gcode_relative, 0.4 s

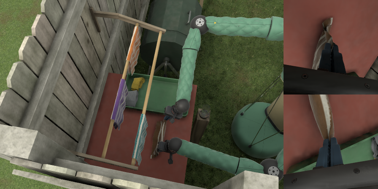R 914 -229 134, 44 -13 -89, 71 -56 43, 3. L 1043 -56 138, 36 -25 -90, 73 -53 44, 3. Base. Camera 1178 288 1820, -10 -40 -91, -91 41 -8

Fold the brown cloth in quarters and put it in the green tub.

T1 G91 G1 X-39.4 Y30.5 Z-45.1 A-1.9 B-2.1 C-0.3 S5.4
T2 G91 G1 X-40.3 Y29.3 Z-45.2 A-1.9 B-2.1 C0.4 S0.8
